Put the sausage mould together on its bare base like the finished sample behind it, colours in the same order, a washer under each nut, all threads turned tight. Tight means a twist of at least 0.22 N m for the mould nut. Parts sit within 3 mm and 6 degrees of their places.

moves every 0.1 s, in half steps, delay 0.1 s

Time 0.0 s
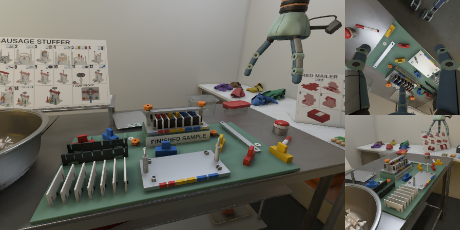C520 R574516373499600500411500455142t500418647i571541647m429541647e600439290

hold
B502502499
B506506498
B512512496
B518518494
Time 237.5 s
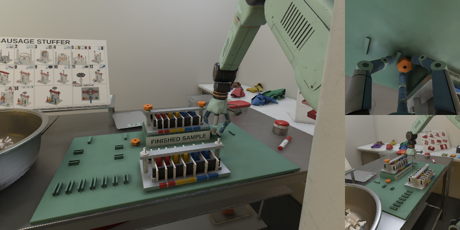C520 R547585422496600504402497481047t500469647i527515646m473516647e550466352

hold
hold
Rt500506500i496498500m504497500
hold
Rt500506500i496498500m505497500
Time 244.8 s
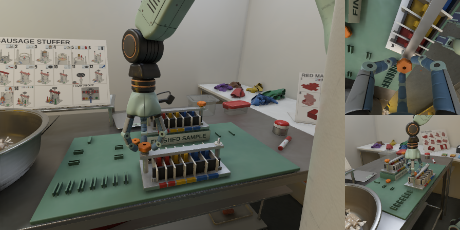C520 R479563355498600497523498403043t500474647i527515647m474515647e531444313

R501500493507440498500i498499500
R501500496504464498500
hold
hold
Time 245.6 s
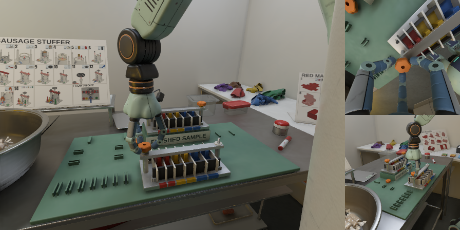C520 R479563354500600501554501416036t500475647i523513647m477513647e531443312

R500500500499548502500t500506500i495497500m504497500
R500500500499592502500t500502499i498499499m501499499
R500502500500612500500t500505497i492496496m506496497
R500502500500614500500t500510495i487494493m511493494
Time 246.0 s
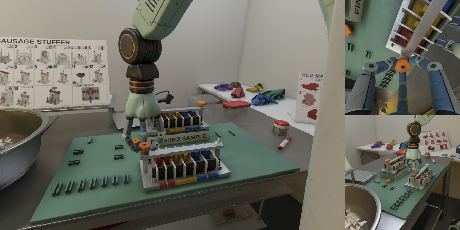C520 R479563354499600500510500400032t500477647i522512647m479513647e531443312

R498500499500614500500t500512495i484492493m514491493
R498500499500616500500i485493493m513492494
R498500499500618500500m512492494
R498500499499614502500
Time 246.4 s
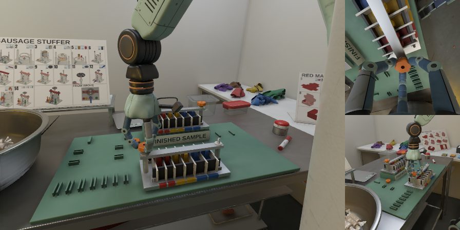C520 R480564354500600501429500429030t500478647i521511646m481512646e531443312

R498500499499614502500i485494494
R497498500500616500500
R497498500500618500500
R497500500500616500500
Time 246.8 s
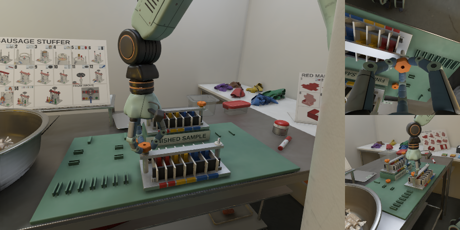C520 R480564354500600500400500509030t500478647i521511646m480511646e531443312

R497500500499614502500
R497498500500614503500
R497500500502616501500
R497500500500616500500
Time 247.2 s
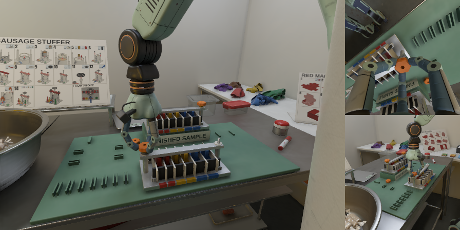C520 R480564354499600500444500583030t500478647i520511646m480511646e531443312

R497498503500616500500
R497500503502614501500
R499500502502614501500
R499498502499616502500
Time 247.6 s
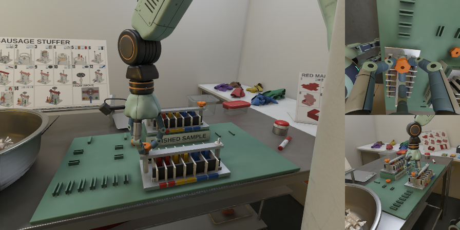C520 R480564354499600500528500596030t500478647i520512646m480511646e531443312

R499500502499618502500
R499500502500614500500
R499500502501614498500
R499500502500616500500
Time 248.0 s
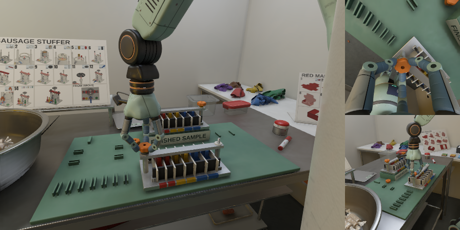C520 R479564354499600500592501540030t500478647i520512646m480511646e531443312

R500500500502616501500
R500500500500608500500
R500500500500566500500
R500500500500524500500
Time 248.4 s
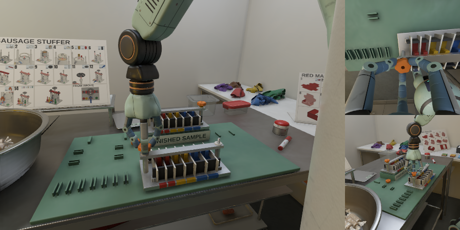C520 R479564354499600500592501461030t500478646i520512646m480512646e531443312

hold
hold
Rt500508497i490494496m510495496
R500498500500490500500t500503499i496498499m504498499
R500500500500450500500t500499500i501501500m499500500
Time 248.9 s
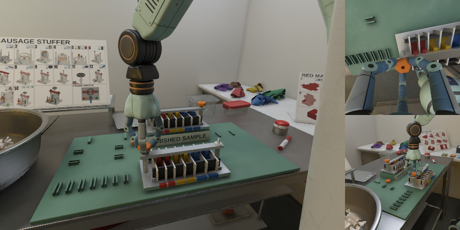C520 R479564354499600500590501457030t500478646i520512647m480512646e531443312

R500500500500408500500t500497500i503501500m497502500
R500500500500388500500t500497500i503501500
R500500500500384500500
R500500500501382498500t500498500
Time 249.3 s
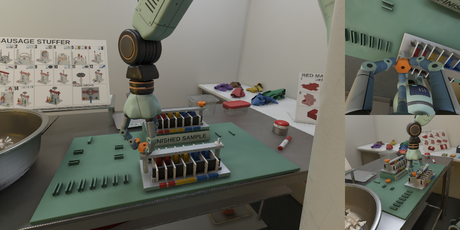C520 R479564354499600500599501514036t500475647i523514647m477513646e531443312

R500500500501380498500
R500500500500382500500
R500500500500384500500t500499500
R502500501500382500500i500499500
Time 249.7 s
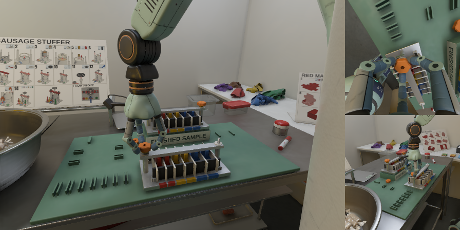C520 R479564354499600500551500586038t500473647i523514647m476514646e531443312

R500500500500382500500
R500500500500384500500
R500500500500382500500
R500500500501382498500
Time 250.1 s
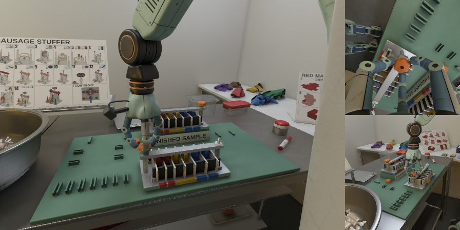C520 R479564354499600500465499594039t500473647i524513647m476514646e531443312

R500500500501384498500
R500500500498382499500
R500500500498382499500
R499500502500384500500
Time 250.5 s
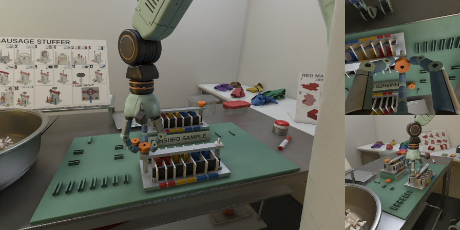C520 R479564354499600500405499531039t500473647i524513647m476514646e531443312

R500500500500382500500
R500500500501382498500
R500500500503382500500
R500500500500382500500
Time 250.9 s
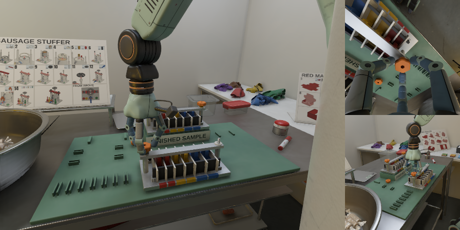C520 R479564354500600500416500446039t500473647i524513647m476514646e531443312

R500500500500382500500
R500500500500382500500
R500500500500382500500
R500500500500384500500
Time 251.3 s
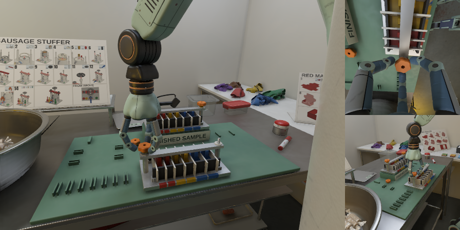C520 R479564354499600500491500400039t500473647i524513647m476514646e531443312

R500500500500390500500
R500500500500432500500
R500500500500476500500
hold
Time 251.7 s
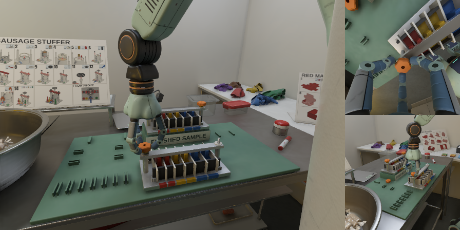C520 R479564354499600500559500420039t500473647i524513647m476514646e531443312

hold
Rt500506500i495497500m504498500
hold
R500500500500502500500t500506499i495497499m504498500
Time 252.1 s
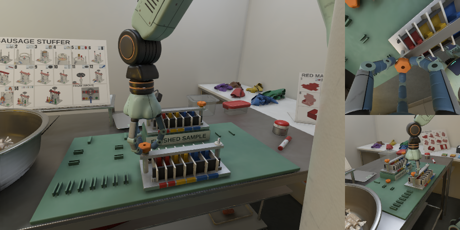C520 R479564354499600500561500421034t500476647i522512647m478513647e531443312

R500500500500510500500t500502499m501499499
R500500500500550500500t500506497i492495496m506496497
R500500500500592500500t500510496i486493494m511493495
R500500500500612500500t500512495i484492492m514492493
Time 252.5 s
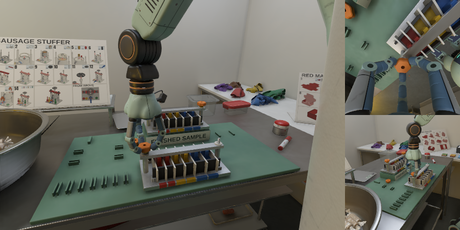C520 R480564354499600500537500407031t500477647i521511647m479512646e531443312

R498500499500616500500m513492494
R498500499500618500500
R498498499500616500500
R498498499500616500500
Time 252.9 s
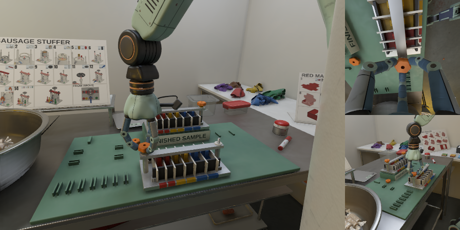C520 R480564354500600500452500412030t500478646i521511647m480512646e531443312

R497500500500618500500
R497500500500618500500
R497498500499618502500
R497498500500616503500
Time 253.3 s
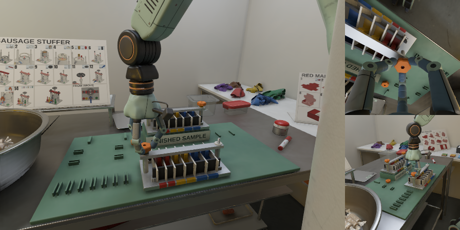C520 R480564354500600500402500482030t500477647i521511647m480511646e530443312

R497498500502618501500
R497498500500618500500
R497500500499618502500
R499500502499618502500
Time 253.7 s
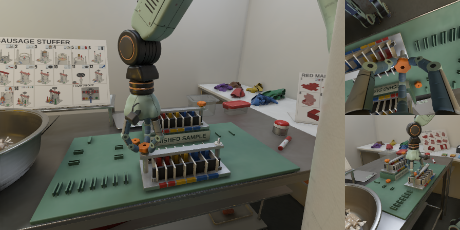C520 R480564354500600500424500565030t500477647i520511646m480511646e531443312

R499498502500620500500
R497498500500616500500
R499498502502616501500
R499498502502616501500
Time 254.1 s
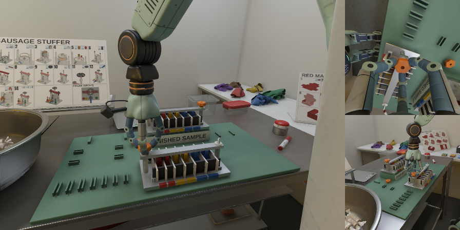C520 R480564354500600500504500600030t500478646i520511646m479511646e531443312

R499500502500618500500
R499500502500620500500
R499498502502618501500
R499498502502616501500
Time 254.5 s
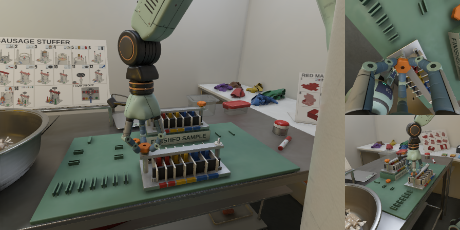C520 R479564354500600500581500559030t500478646i520511646m479511646e531443312

R499500502500616500500
R500500500500618500500
R500498500502608501500
R500498500500568500500
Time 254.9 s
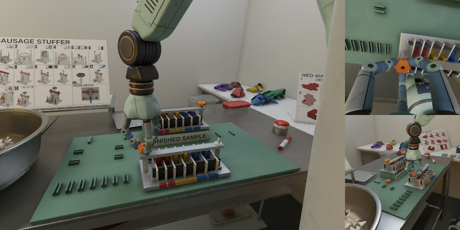C520 R479564354499600500597501475030t500478646i520512646m479512646e531443312

R500500500500524500500
Rt500508497i490495496m509495496
R500498500
Ri490494496
hold
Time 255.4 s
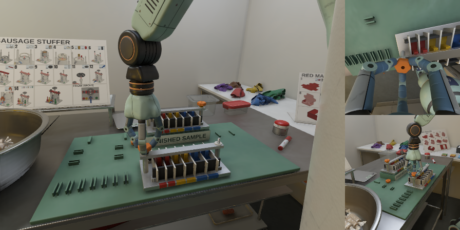C520 R479564354499600501590501457031t500478646i520512647m479512646e531443312

Rt500504499i495497498m505497498
Rt500499500i499500500m501500500
R500500500500472500500t500498500i502501500m498501500
R500500500500426500500t500497500i503502500m497502500
R500500500500394500500
R500500500500384500500m499501500
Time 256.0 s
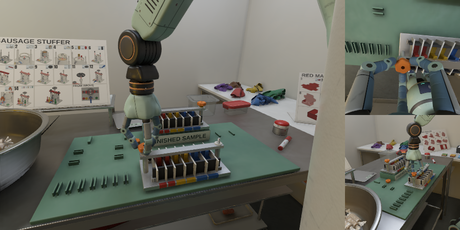C520 R479564354499600501600501492036t500475647i523514647m477513646e531443312

R500500500500382500500t500499500m501500500
R500500500500382500500t500499500
R500500500500382500500t500499500
R500500500501382498500t500499500m500500501
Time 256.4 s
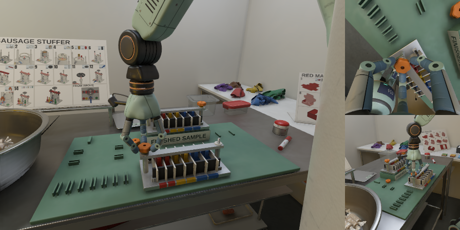C520 R479564354499600500568501573038t500474647i524514647m477514646e531443312

R500500500501384498500
R500500500500382500500
R500500500500382500500
R500500500500384500500
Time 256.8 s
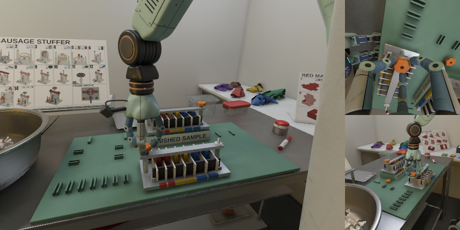C520 R479564354499600500486500599039t500473647i524514647m477514647e531443312

R500500500500382500500
R500500500501382498500
R500500500501384498500
R500500500498384499500
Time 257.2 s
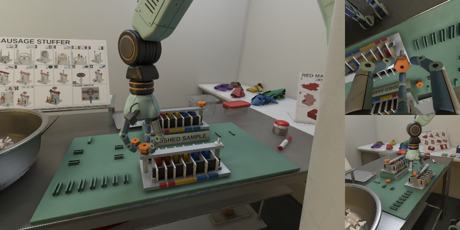C520 R479564354499600501414499551039t500473647i524514647m477514647e531443312

R500500500498384499500
R500500500500384500500
R500500500500382500500
R500500500500382500500
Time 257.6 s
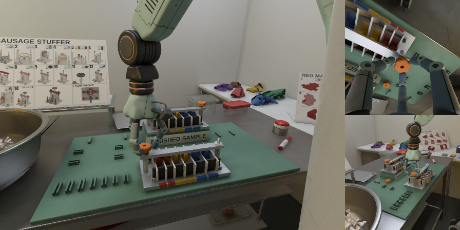C520 R479564354499600500406499466039t500473647i524514647m477514647e531443312

R499500502502382501500
R500500500503382500500
R500500500501382498500
R500500500500382500500
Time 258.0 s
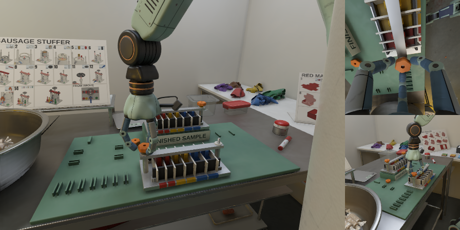C520 R479564354499600501469501405039t500473647i524514647m477514647e531443312

R500500500500384500500
R500500500500382500500
R500500500500408500500
R500500500500456500500
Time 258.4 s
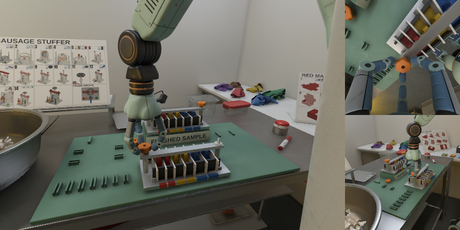C520 R479564354499600500552501415039t500473647i524514647m477514647e531443312

hold
hold
Rt500505500i495496500m506496500
hold
R500500500500502500500t500505500i495497499m506496499
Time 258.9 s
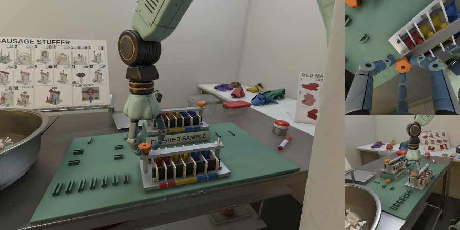C520 R479564354499600500561501421037t500474647i523514647m478513647e531443312

R500500500500510500500t500501500i497499499m503498499
R500500500500550500500t500505498i492496496m508495496
R500500500500592500500t500509496i487493494m513492494
R500500500500612500500t500512495i483491492m516490492
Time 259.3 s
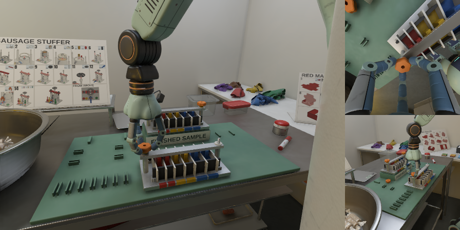C520 R479564354499600500547501412032t500477647i522512647m480512648e531443312

R500500500500616500500
R500500500500616500500
R500500500500620500500i484493493
R500500500500618500500
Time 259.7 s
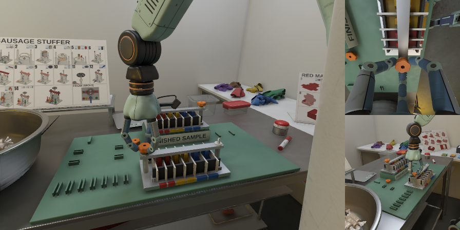C520 R479564354499600501463500407030t500477647i521511647m481511647e531443312

R500500500500618500500
R500500500499616502500
R498500499499618502500
R498500499500618500500
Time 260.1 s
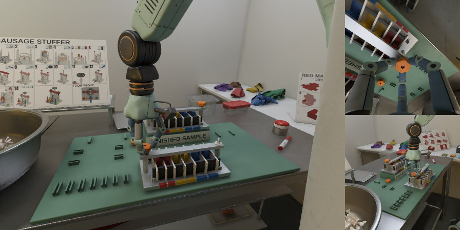C520 R480564354499600500404500471030t500477647i521511647m481511647e531443312

R497500500500618500500
R497500500499616502500
R497500500499616502500
R497500500500618500500
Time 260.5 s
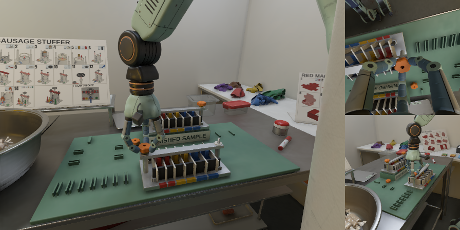C520 R480564354500600500417500557030t500477647i520511647m480510647e531443312

R497500500500618500500
R497500500502618501500
R497500500502618501500
R497500500502616501500
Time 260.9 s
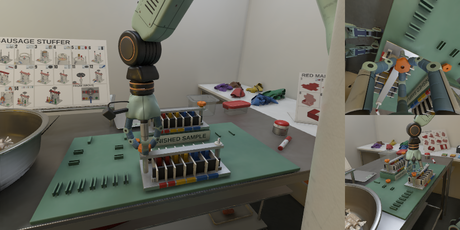C520 R480564354500600500493500600030t500477647i520511647m480510647e530443312

R497500500499618502500
R499500502499618502500
R499500502500616500500
R499500502502616501500
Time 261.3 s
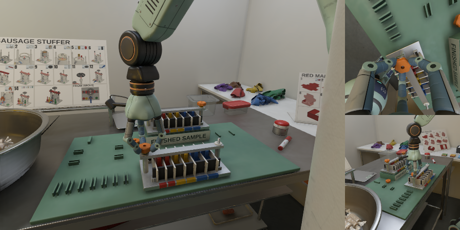C520 R480564354499600500573501568030t500478647i520512647m480511647e531443312

R499500502502618501500
R499500502500618500500i486492493m517492492
R499500502500608500500
R499500502500570500500
